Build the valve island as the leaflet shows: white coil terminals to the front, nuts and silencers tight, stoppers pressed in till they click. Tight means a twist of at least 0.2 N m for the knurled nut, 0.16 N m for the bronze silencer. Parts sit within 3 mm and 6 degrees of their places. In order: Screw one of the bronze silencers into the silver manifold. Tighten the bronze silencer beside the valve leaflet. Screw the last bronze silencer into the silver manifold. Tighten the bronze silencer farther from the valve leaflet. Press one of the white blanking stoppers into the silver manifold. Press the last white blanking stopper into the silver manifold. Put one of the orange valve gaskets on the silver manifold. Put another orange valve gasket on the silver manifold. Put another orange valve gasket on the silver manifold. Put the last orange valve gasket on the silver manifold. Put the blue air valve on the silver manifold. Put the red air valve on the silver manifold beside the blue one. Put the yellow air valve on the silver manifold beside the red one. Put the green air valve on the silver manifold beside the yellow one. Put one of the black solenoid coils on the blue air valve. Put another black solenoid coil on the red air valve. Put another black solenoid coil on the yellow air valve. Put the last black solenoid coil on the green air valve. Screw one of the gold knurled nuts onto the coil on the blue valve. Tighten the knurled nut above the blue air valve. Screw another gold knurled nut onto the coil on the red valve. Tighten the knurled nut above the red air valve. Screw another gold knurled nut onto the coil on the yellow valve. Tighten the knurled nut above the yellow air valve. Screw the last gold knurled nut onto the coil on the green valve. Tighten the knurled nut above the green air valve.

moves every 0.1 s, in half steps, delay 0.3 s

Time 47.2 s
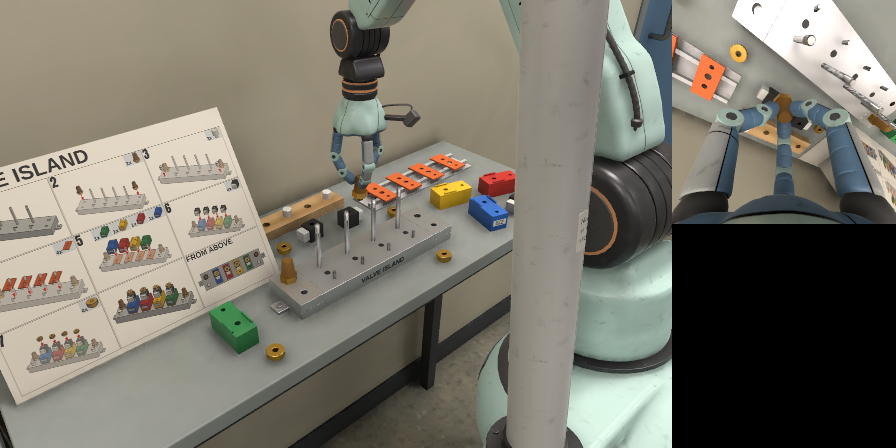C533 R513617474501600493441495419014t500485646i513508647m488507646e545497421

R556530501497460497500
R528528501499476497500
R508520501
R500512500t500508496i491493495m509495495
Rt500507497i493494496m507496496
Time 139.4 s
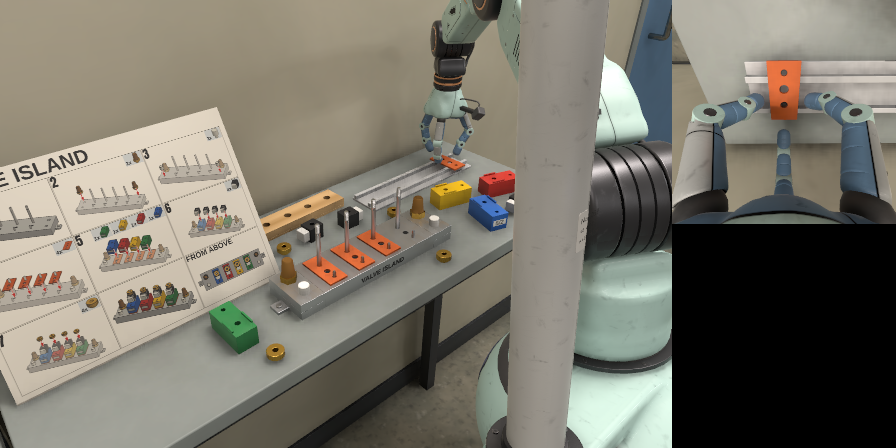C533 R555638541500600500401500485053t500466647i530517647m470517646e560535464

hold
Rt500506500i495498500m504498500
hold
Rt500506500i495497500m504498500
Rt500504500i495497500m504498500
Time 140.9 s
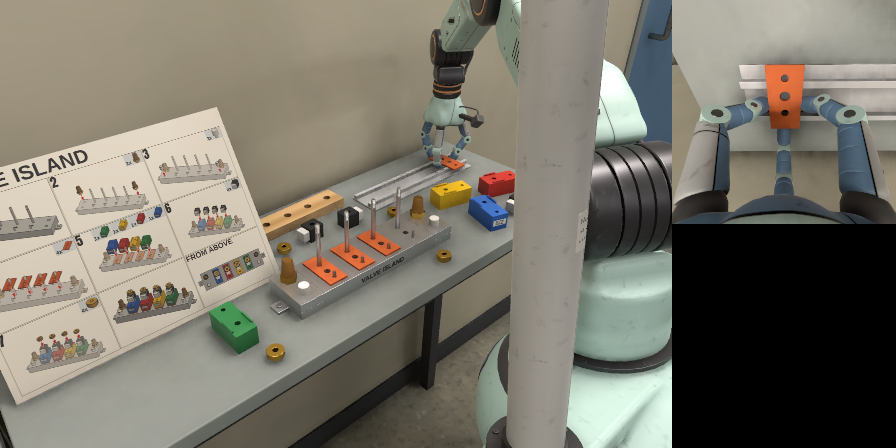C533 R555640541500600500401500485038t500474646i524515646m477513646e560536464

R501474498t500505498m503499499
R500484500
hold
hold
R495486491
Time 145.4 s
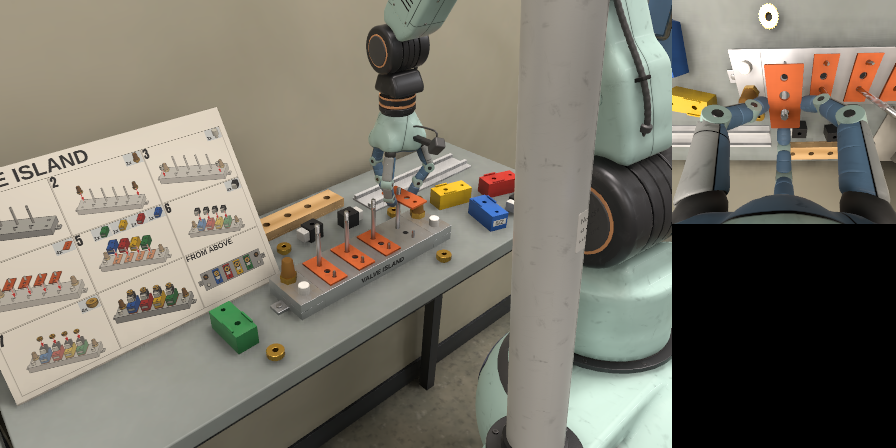C533 R522620465503600499401503486038t500473647i525514647m477513646e549493415

hold
hold
R500508500
R500520500
R500530500
R500536500
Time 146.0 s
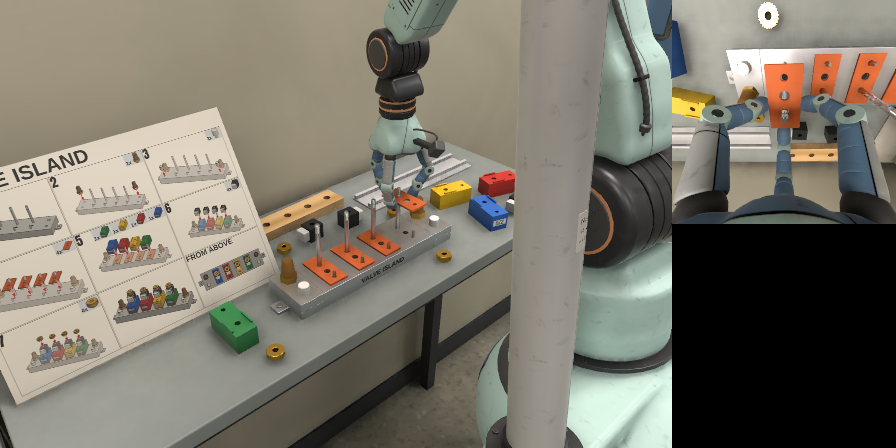C533 R522621465503600500401503486038t500473647i525514647m477513646e549493416

R500536500
R500534500
R500526500
R500516500
R500514500
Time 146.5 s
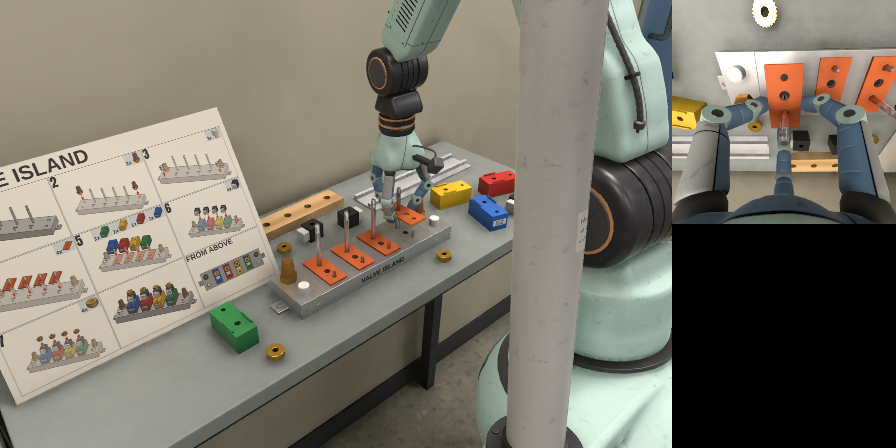C533 R522630465503600499401503486038t500474647i525514647m477513646e545497422

R500512500
R500508500
R500506500
hold
hold
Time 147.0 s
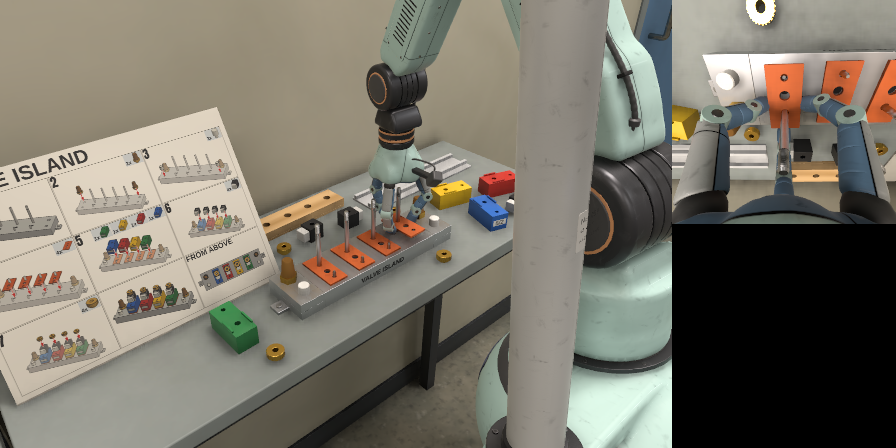C533 R522634465503600499401503486038t500474647i525514647m477513646e544499424

Rt500503499i497497499m501499500
Rt500501500i500500501m501500500
Rt500498500i502501500m498501500
Rt500496500i504502500m496502500
Rt500494499i506503500m494503500
Rm494504501
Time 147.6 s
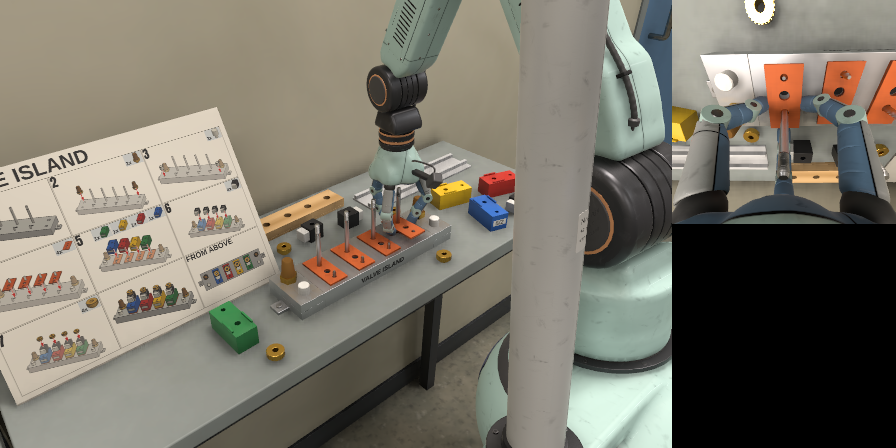C533 R522635465503600499401502486039t500472647i525514647m477513646e544499424

Ri506503501m497502501
Ri505503501
Ri505503501
hold
Ri504502501
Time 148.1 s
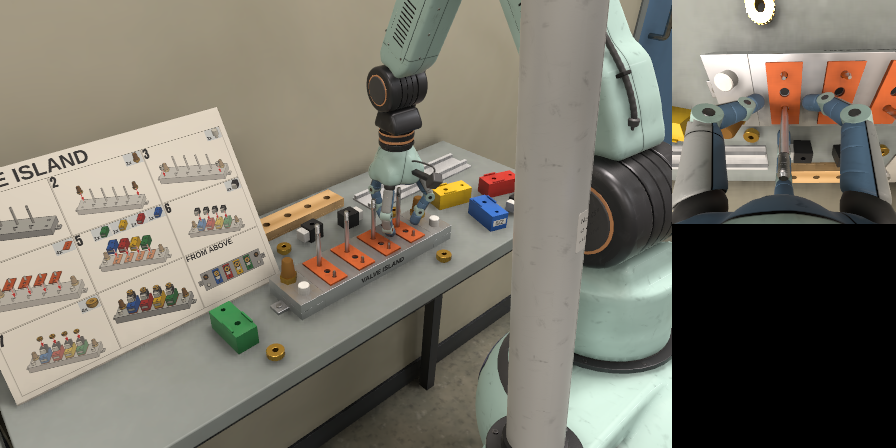C533 R522635465503600499401503486052t500466646i529517646m471517647e544499424

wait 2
R500484500
R500464500500502500500
R501436498502506501500i498499501
R500418500502508501500t500499501i498499500m498501500
R502420501500508500500
R509436504498508499500
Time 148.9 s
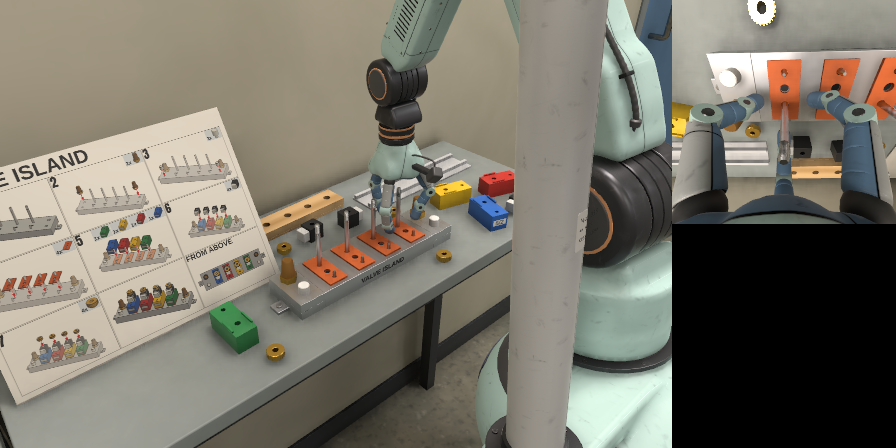C533 R522629465503600499401502487054t500466646i533519647m471517647e547495419

R531462514500508500500
R556484527499508502500
R580502537499510502500
R594516544500512500500
R602524545500514500500
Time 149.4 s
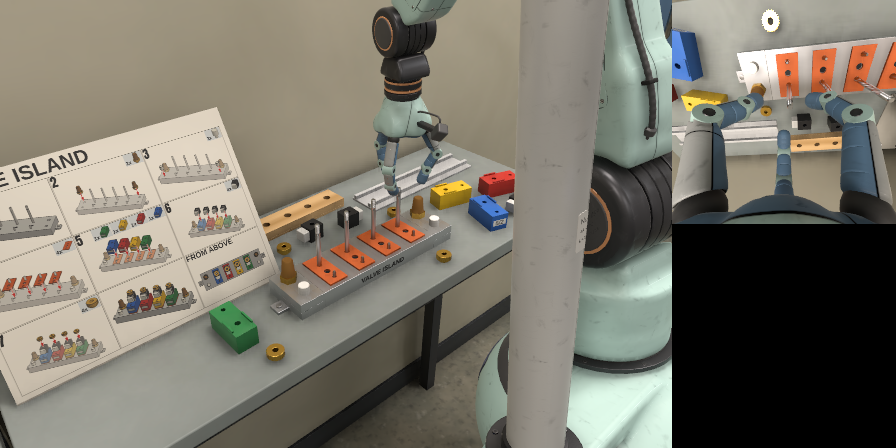C533 R527612467502600500400502495055t500465647i531518647m469518647e554490411

R602528545500514500500
R597532543503514499500
R592538540503512499500
R566542529501510498500
R542544519501508498500
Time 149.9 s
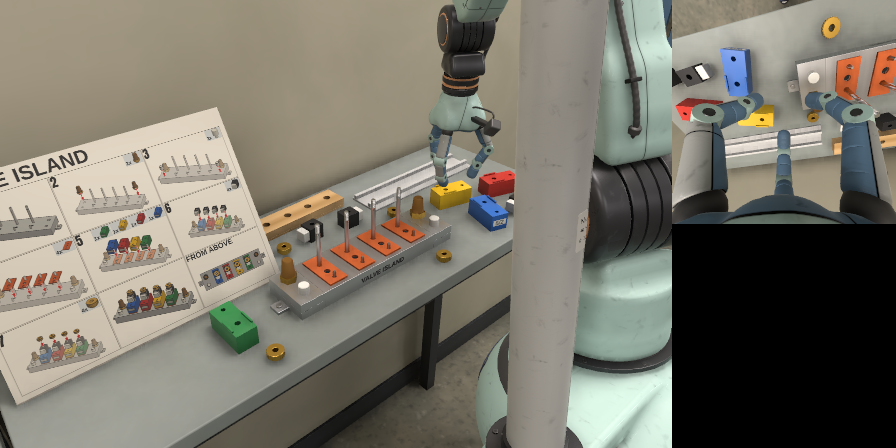C533 R554618479500600499400500507055t500465647i531518647m469518647e561493421

R516534507
R504522502
R500510500
R500504500
hold
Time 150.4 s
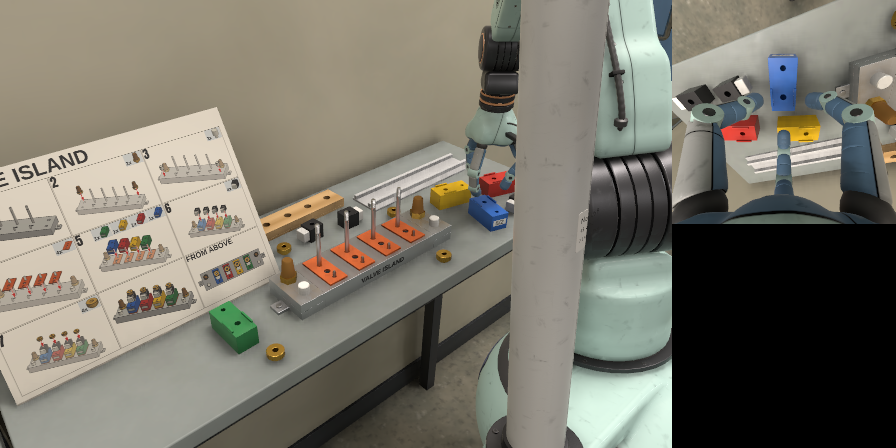C533 R567628485500600500401500514055t500465647i531518647m469518647e564498430

hold
hold
R501512498
R503526499
R502532501
R499532502
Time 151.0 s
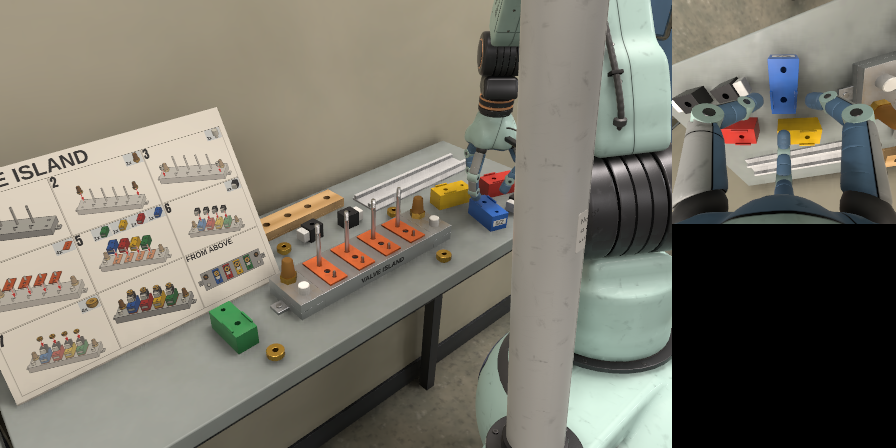C533 R567630485500600500401500514055t500465647i531518647m469518647e563498431

R500526500
R500518500
hold
hold
Rt500506500i495497500m505497500
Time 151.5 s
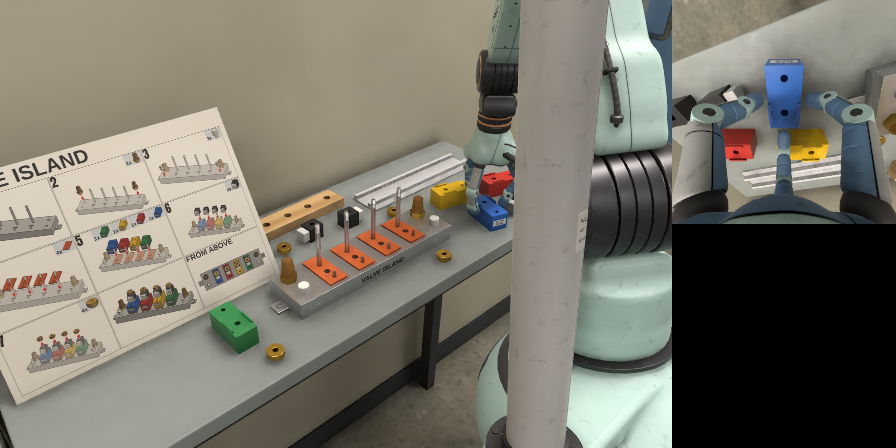C533 R567637485500600500401500514055t500465647i531518647m469518647e563502436

R500500500
Rt500506500i495497500m505497500
Rt500506500i495497500m505497500
Rt500506500i495497500m505497500
Rt500501500i499500500m505497500
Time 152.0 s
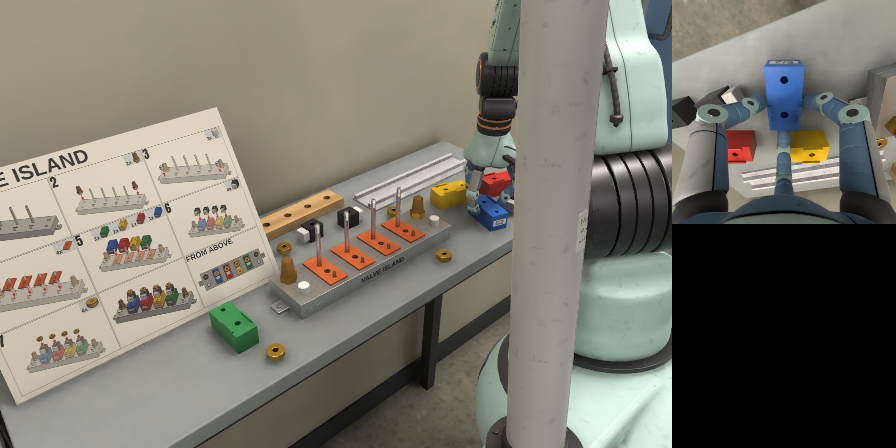C533 R567637485500600500401500514044t500471647i526515647m474515647e563502437

Rt500504499i496498499m503498499
Rt500508497i491494496m508496496
Rt500512495i486491494m512493494
Rt500510496i489492495m510494495
Rm509494496
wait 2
R500498500
